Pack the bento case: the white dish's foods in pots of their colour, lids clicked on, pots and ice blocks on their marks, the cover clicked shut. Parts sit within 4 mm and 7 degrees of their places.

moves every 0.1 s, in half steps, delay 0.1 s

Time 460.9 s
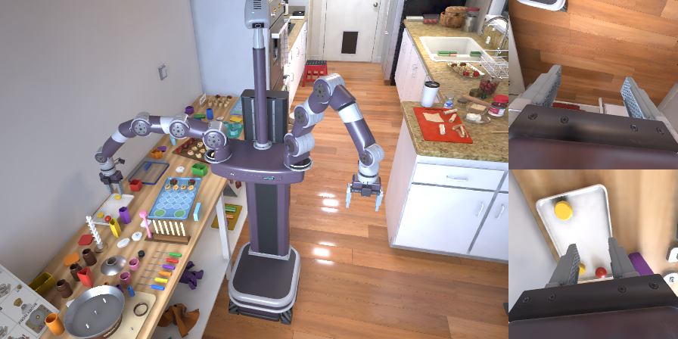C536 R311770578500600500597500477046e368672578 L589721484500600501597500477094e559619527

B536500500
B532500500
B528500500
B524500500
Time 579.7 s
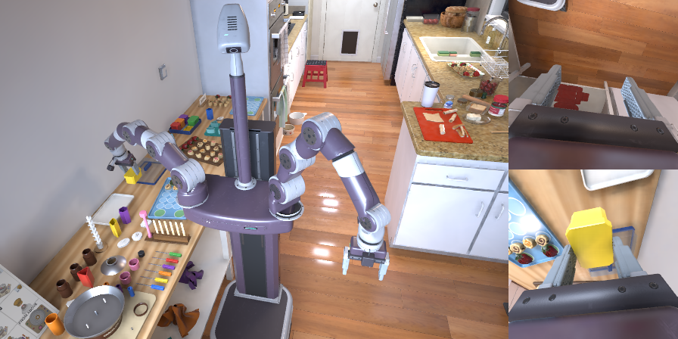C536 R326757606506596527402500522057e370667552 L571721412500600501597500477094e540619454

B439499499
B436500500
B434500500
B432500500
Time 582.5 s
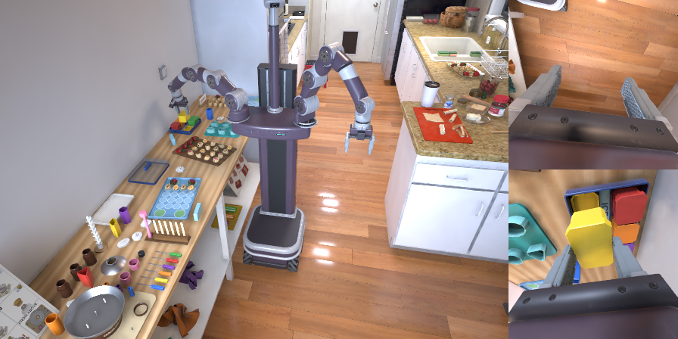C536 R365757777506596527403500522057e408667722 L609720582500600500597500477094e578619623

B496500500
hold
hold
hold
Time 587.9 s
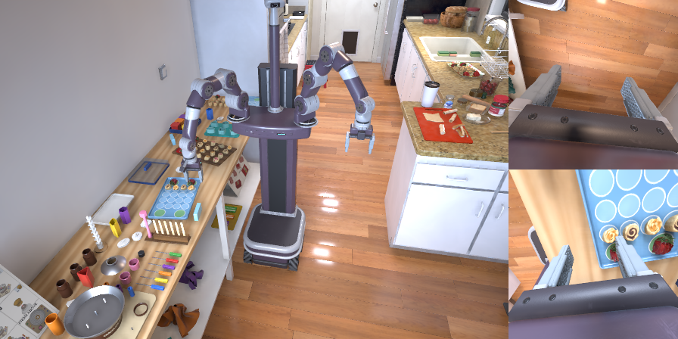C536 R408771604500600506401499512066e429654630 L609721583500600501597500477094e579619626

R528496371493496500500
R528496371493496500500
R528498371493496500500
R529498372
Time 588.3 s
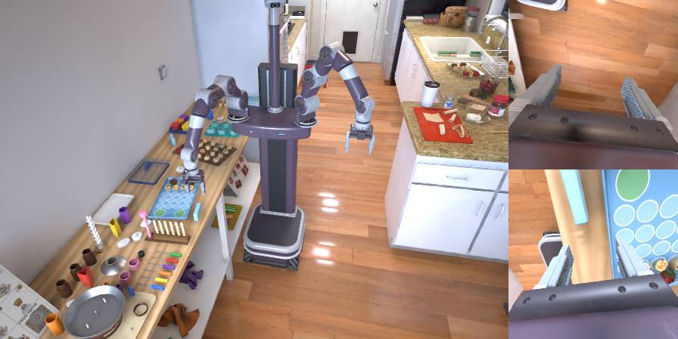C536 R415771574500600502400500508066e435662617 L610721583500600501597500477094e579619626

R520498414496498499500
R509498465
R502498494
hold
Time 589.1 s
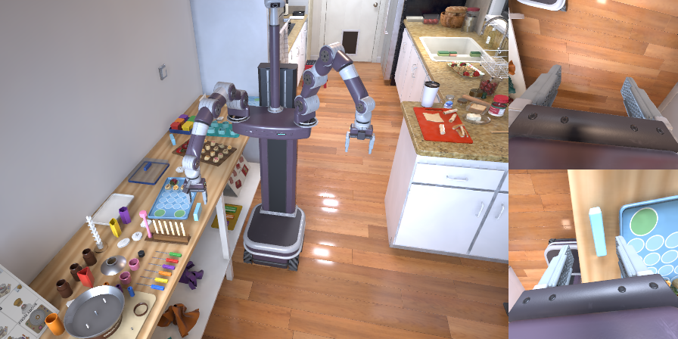C536 R418771559500600500400500507066e439670610 L610721583500600501597500477094e579619626

hold
hold
hold
R491528496499500502470
R484554491499502502500
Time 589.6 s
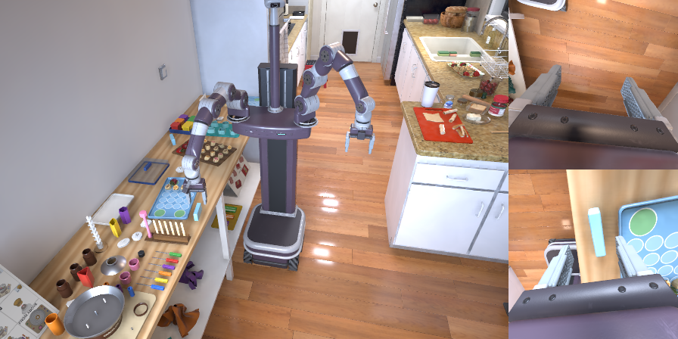C536 R418771559500600500400500507066e438670610 L610721583500600501597500477094e579619626

R487552494
R494534498498500499500
R499516502
hold
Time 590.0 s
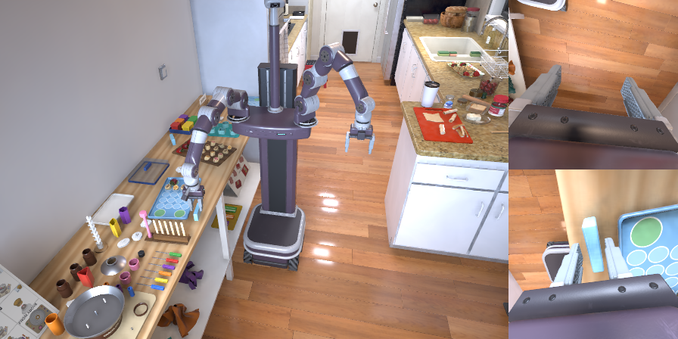C536 R416780557500600500400500508036e437680608 L609721583500600501597500477094e579619626

hold
hold
R499498502
hold
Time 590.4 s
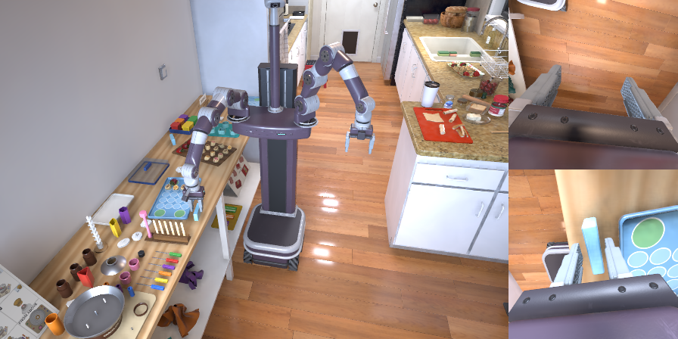C536 R416782557500600500400500508036e437680608 L610721583500600501597500477094e579619626

hold
R499496504
hold
hold
hold
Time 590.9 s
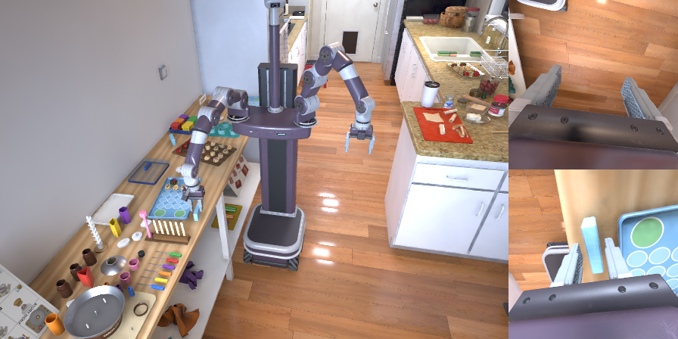C536 R416781558500600499400500508036e436680608 L610721583500600501597500477094e579619626

R499500502500500500463
hold
hold
hold
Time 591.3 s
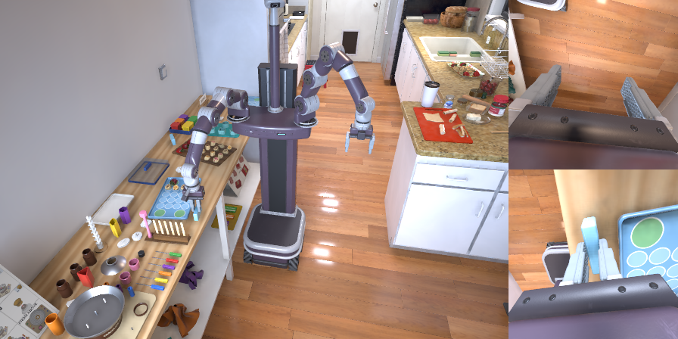C536 R415782558500600500400500508020e436680608 L610721583500600501597500477094e579619626

R502478501
R502446501
R490426525500502500500
R472424563
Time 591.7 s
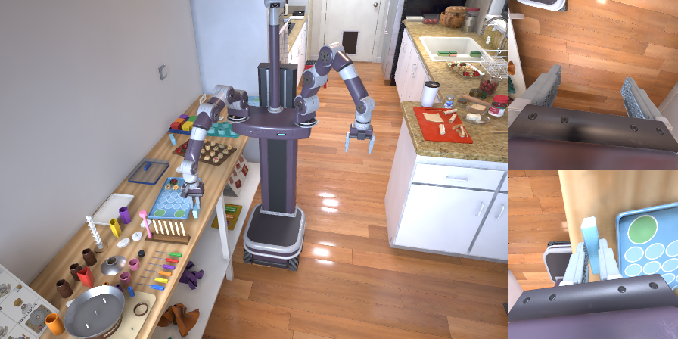C536 R415775558500600499400500508020e437676609 L609721583500600501597500477094e579619626

R457434594500504500500
R450448609503504499500
R447466614503504499500
R444482617503506499500
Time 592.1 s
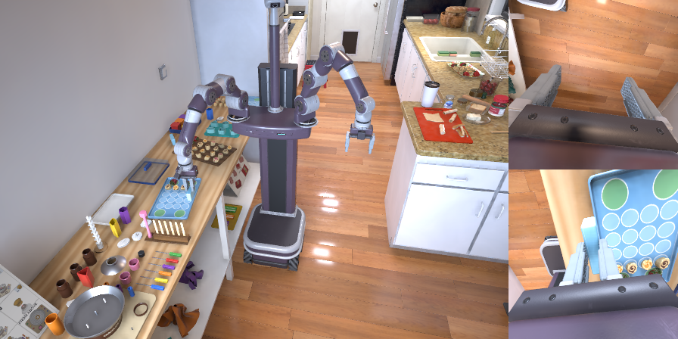C536 R408763574500600499401500510020e433658619 L610721583500600501597500477094e579619626

R446494618
R446498618502504501500
R445500620502506501500
R445498620
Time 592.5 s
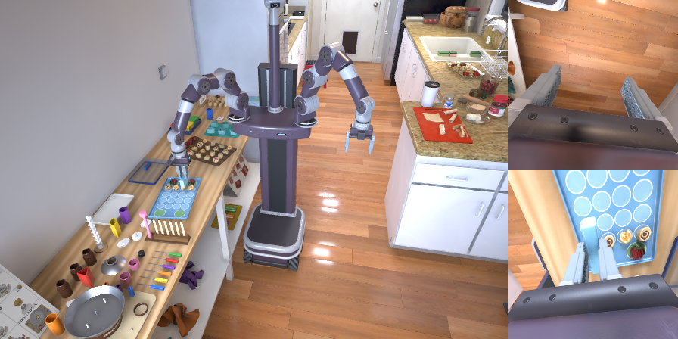C536 R394761601500600499401500514020e426650633 L609721583500600501597500477094e579619626

R445498620503504499500
R445500620503504499500
R445500620502504501500
R446498621502506501500
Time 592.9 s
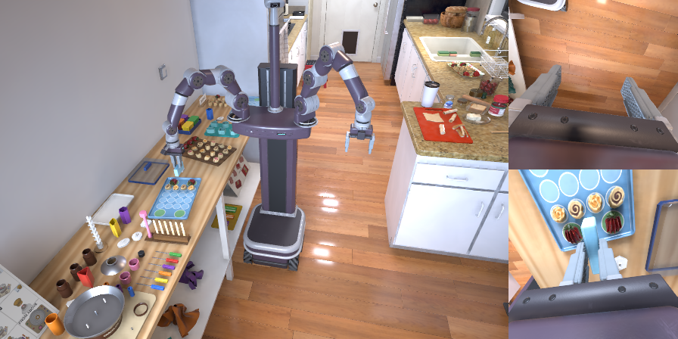C536 R382761626500600499402501517020e418647646 L609721583500600501597500477094e579619626

R446498621
R445498620502504501500
R445498620502504501500
R445498620503506502500
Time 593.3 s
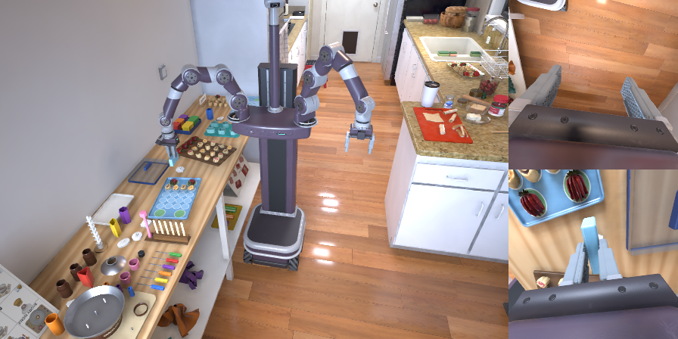C536 R370761650500600499402501521020e412647660 L609721583500600501597500477094e579619626

R446498618503506502500
R448498619502504501500
R448498619502504501500
R445498620502504501500
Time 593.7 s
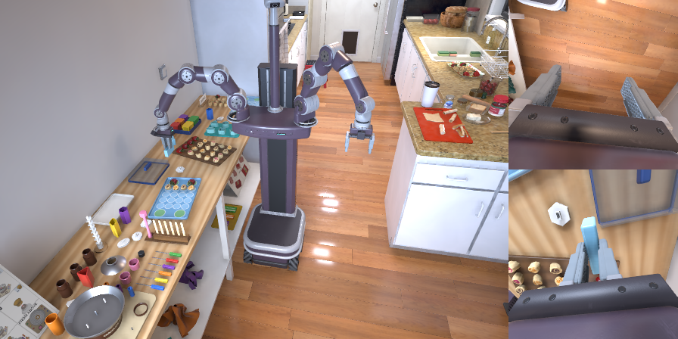C536 R358760675500600499403500524020e406650674 L609721583500600501597500477094e579619626

R446498618503504499500
R446498621503504499500
R448498619502504501500
R446498618503504502500
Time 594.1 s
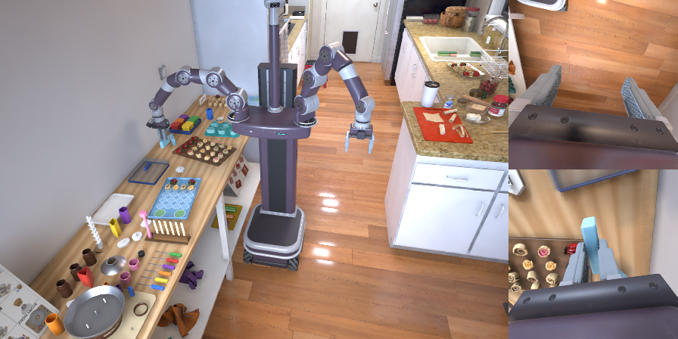C536 R346760699501600499404501527020e400658688 L609720583500600501597500477094e579619626

R458498593
R481498545502502501500
hold
hold
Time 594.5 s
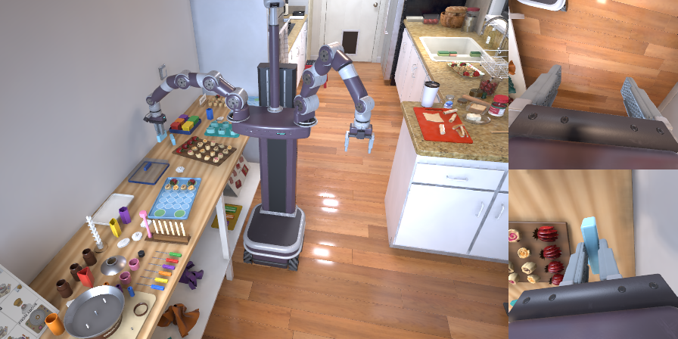C536 R339760714500600500404500529020e396667697 L609720584500600500597500477094e579619626

hold
R502498501
hold
hold
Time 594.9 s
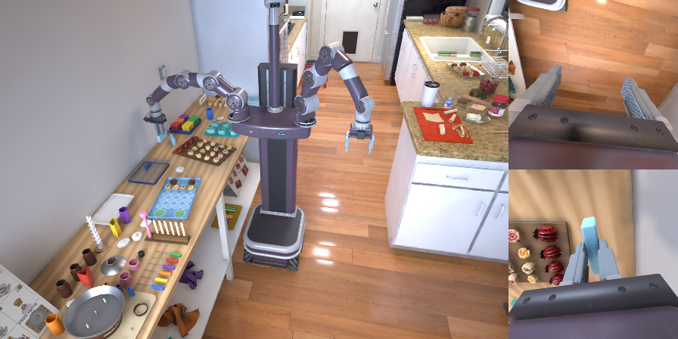C536 R339760714500600500404500529020e396667697 L609720583500600500597500477094e579619626

R503498499
hold
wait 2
B497500500
B489500500
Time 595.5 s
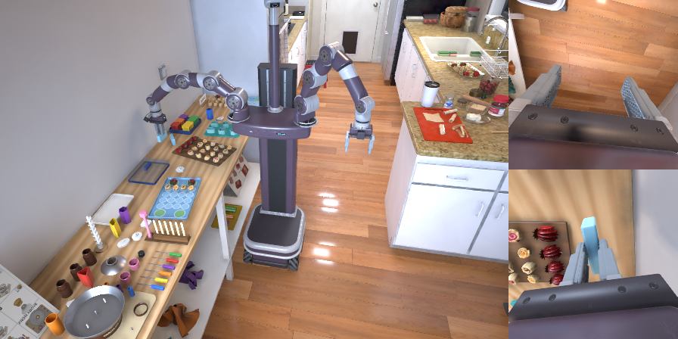C536 R339760714500600500404500529020e396667698 L609720583500600500597500477094e579619626

B476501500
B464501500
B453502500
B445502500
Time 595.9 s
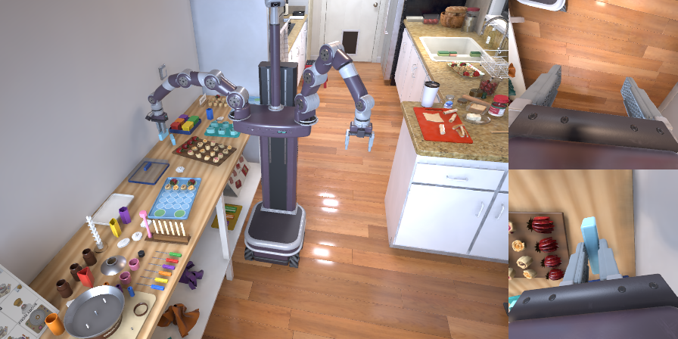C536 R341761719500600501404500529020e398667706 L611721589500600501597500477094e581619635

B439502500
B437502501
B435502501
B438502500
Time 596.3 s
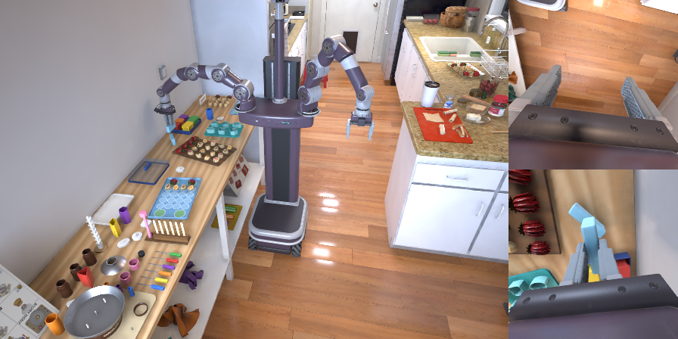C536 R348760747500600500404500529020e405667731 L618720617500600501597500477094e588619659

B442502500
B449502500
B458502500
B469501500
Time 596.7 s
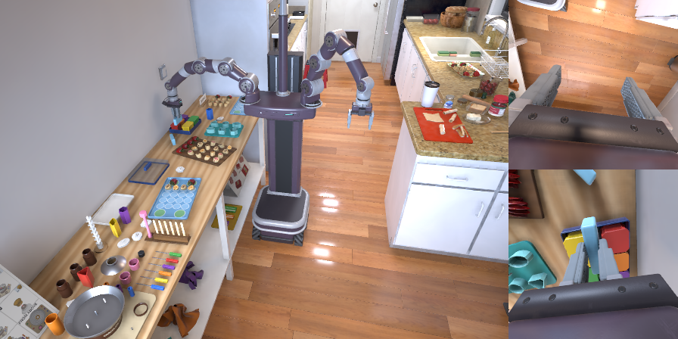C536 R355760772500600499404500529020e411667755 L625720642500600500597500477094e594619683

B481500500
hold
hold
hold
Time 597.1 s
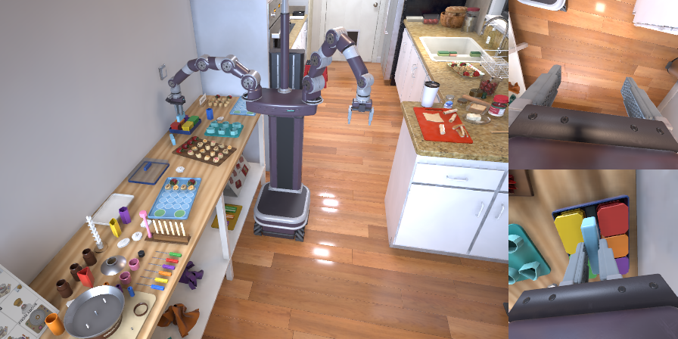C536 R357760781500600499404500529020e414667763 L627720651500600500597500477094e597619692

hold
hold
hold
R502498501
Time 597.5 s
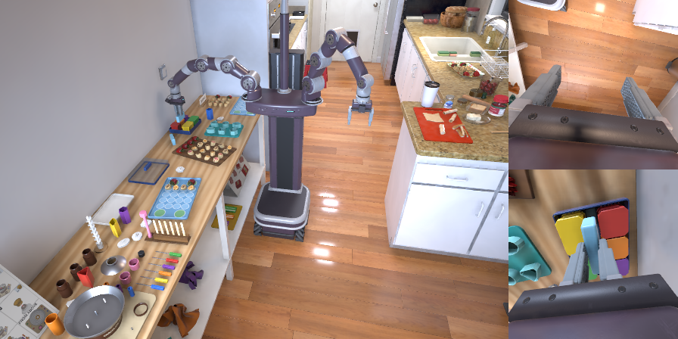C536 R357760780500600500404500529020e414667763 L627720649500600500597500477094e596619692

hold
hold
hold
R503530499
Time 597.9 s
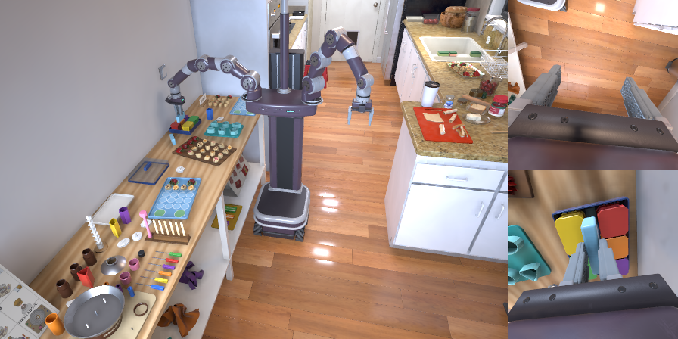C536 R357761780500600500404500529020e414667763 L627720650500600500597500477094e597619692

R502562497499498502500
R502570497
R500556500
R500540500500500500500
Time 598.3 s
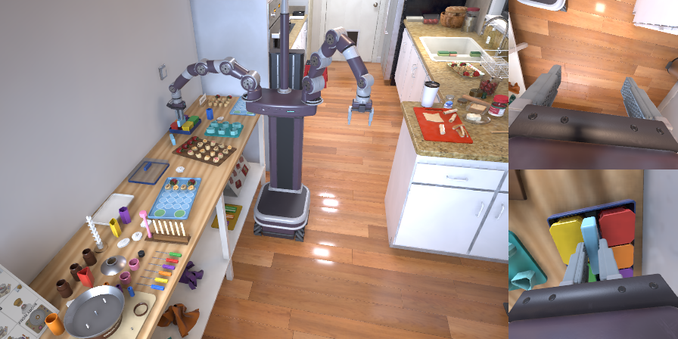C536 R357771780500600499404500528020e412674764 L627720650500600500597500477094e597619692

R503526499
R503512499
hold
hold
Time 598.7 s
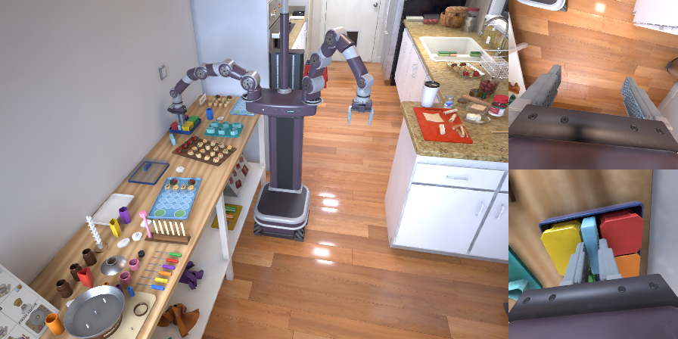C536 R357778780500600499404500528020e411679764 L627720650500600500597500477094e597619692

hold
hold
hold
R502496497
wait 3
R502498501500500500517
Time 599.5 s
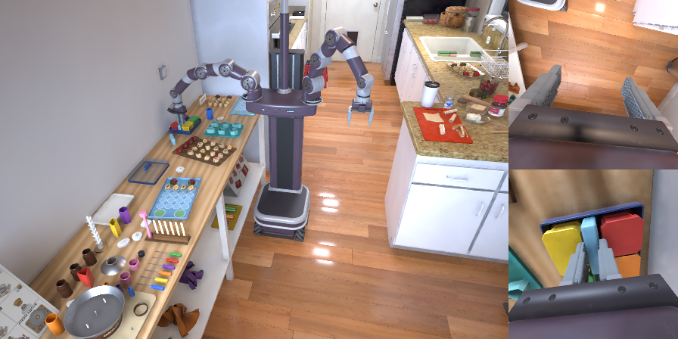C536 R357777779500600499404500528020e411679764 L627720650500600500597500477094e597619692

hold
hold
hold
R501488498
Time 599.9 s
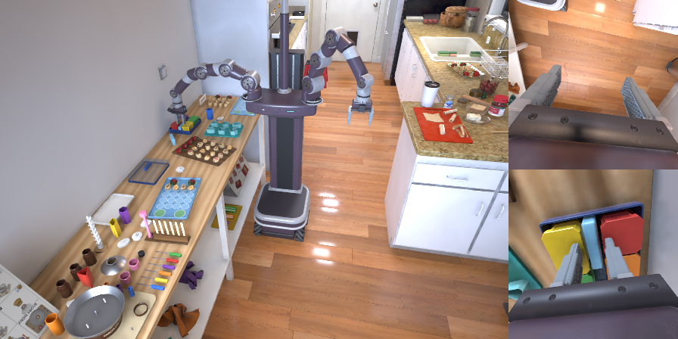C536 R357777779500600499404500528037e411679764 L627720650500600500597500477094e597619692

R501470498
R497464479500488500500
R489478442500468500500
R481490414500454500500
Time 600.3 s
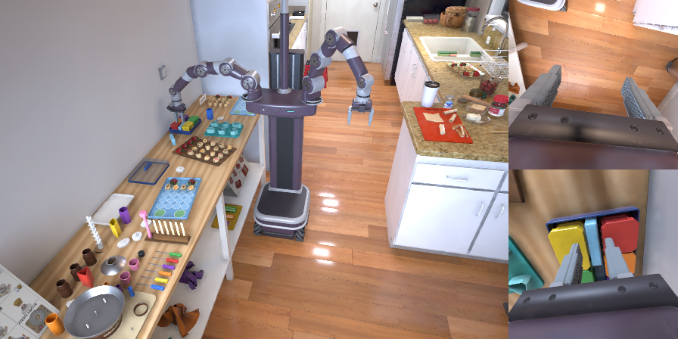C536 R356772776500600499402500522037e411675763 L627720650500600500597500477094e597619692

R477494407500448500500
R477494407502448501500
R479496406502448501500
R478494408500454500500
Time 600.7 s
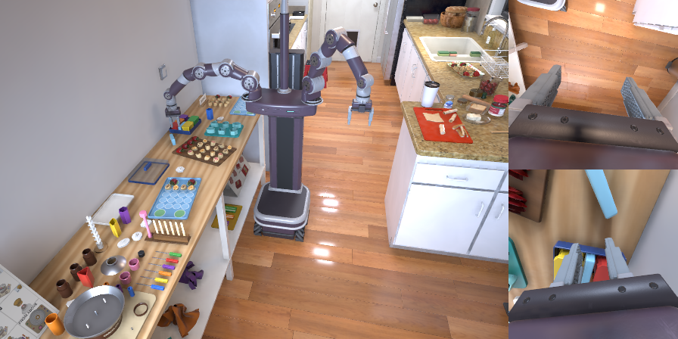C536 R352772759500600500401500489037e409675752 L627720650500600501597500477094e597619692

R478492408498464499500
R483494425500478500500
R493496464499490502500
R500498493
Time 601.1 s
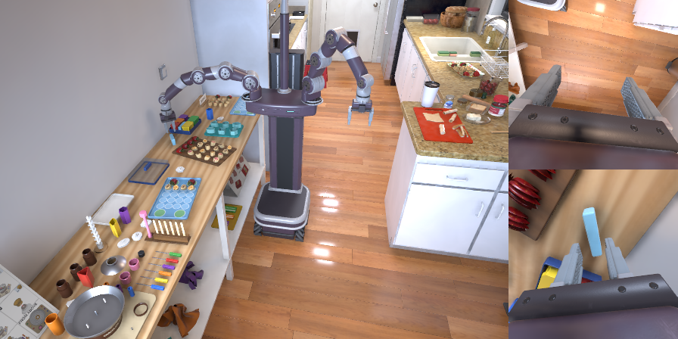C536 R348771739500600501408501462037e407677741 L627721649500600501597500477094e597619692

hold
hold
hold
R504530505
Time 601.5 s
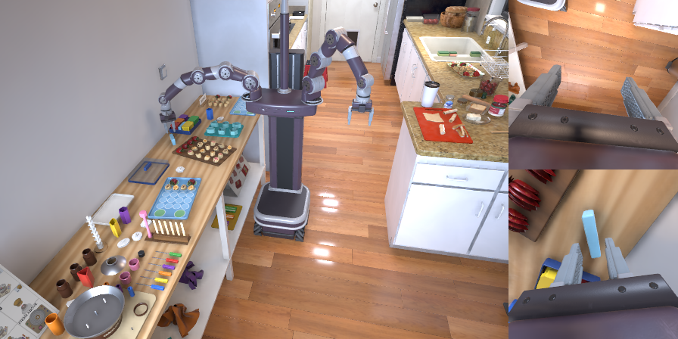C536 R348771739500600500408500461037e407677741 L627720650500600500597500477094e597619692

R503558509
R503556507
R501534503500500500500
R502514501
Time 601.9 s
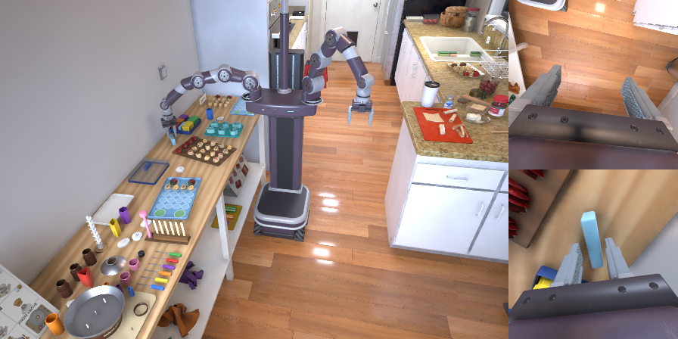C536 R348781740500600500408500462037e406684742 L627720650500600501597500477094e597619692

hold
hold
hold
R502498501500500500463
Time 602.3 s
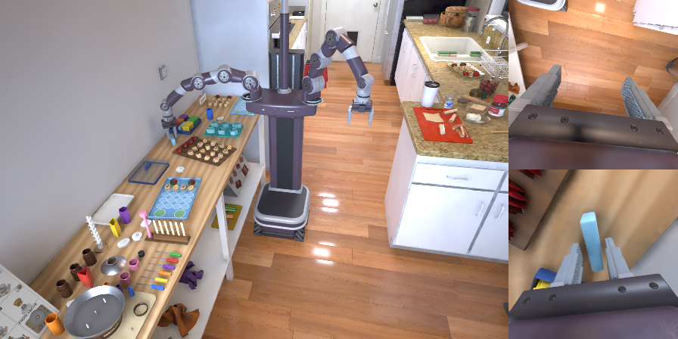C536 R348782740500600500408500462037e406686742 L627721650500600501597500477094e597619692

hold
hold
hold
R503492499
R503464499
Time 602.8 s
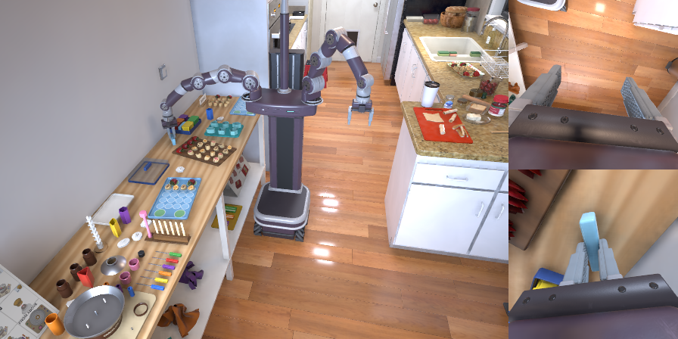C536 R348782740500600500408500462020e406686742 L627720650500600501597500477094e597619692

R503434507500502500500
R511424537500514500500
R522432571500526500500
R526442590500532500500
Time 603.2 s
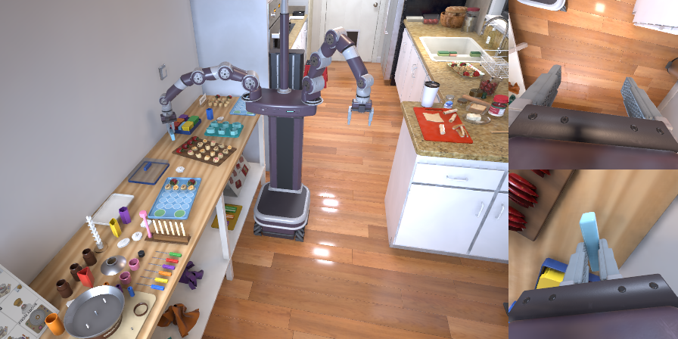C536 R348773741500600500407500463020e408677743 L627720649500600501597500477094e596619692

R528452597500534500500
R530466601501534498500
R529478602501534498500
R529488602500532500500
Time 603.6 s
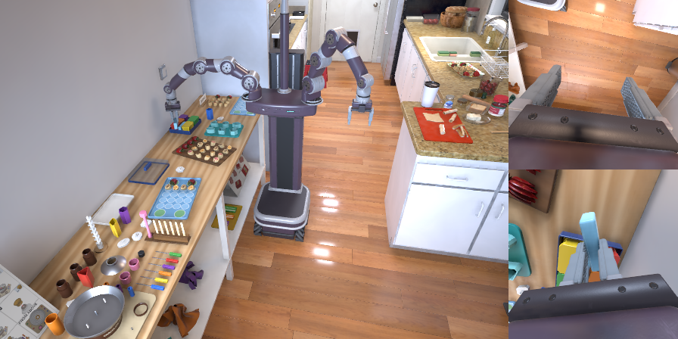C536 R354761763500600500401500489020e412666754 L627720650500600500597500477094e597619692

R530496605500532500500
R530500605500534500500
R530502605501532498500
R530512601503526499500
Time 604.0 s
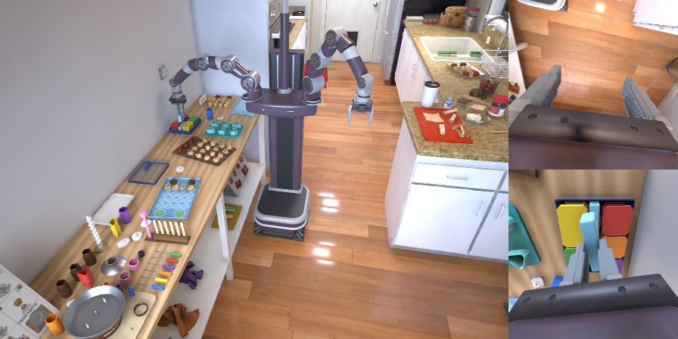C536 R359760785500600499401500513020e415666767 L627720650500600500597500477094e597619692

R526520593502520501500
R518516558502512501500
hold
hold
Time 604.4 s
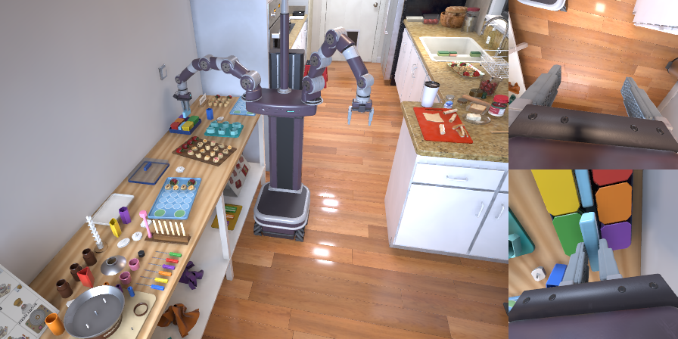C536 R364764804500600499404500528020e417670777 L627720650500600500597500477094e597619692

hold
R501498498
R500504500
R501536498
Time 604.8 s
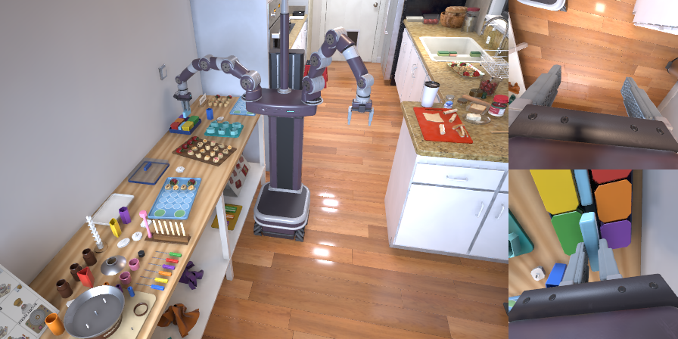C536 R364764804500600500404500528020e417670777 L627720650500600500597500477094e597619692

R498566496
R498566496500500500500
R499542497
R503518499
